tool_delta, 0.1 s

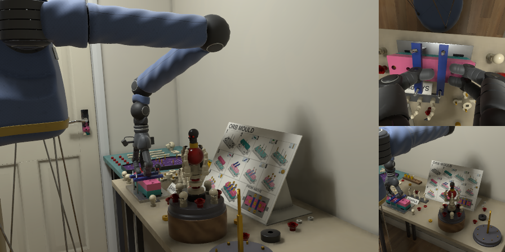R -207 436 1592, 0 100 -5, -39 4 92, 29, tips 0 -27 158, 15 24 160, -15 24 160. Base. Camera 505, -1 15 99, 100 5 0

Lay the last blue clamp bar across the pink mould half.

R499498494499500500504t500496502i500500500m500500500 B500500500
